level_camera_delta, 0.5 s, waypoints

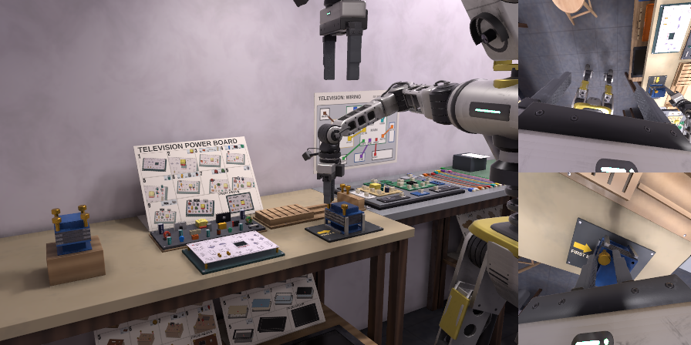R 217 388 1342, 0 100 0, 44 0 90, 28. L 152 -3 833, 0 100 0, -19 0 98, 110. Base. Camera 489, 0 22 98, 100 2 0

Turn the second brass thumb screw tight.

R500500500500432500500 L500500500
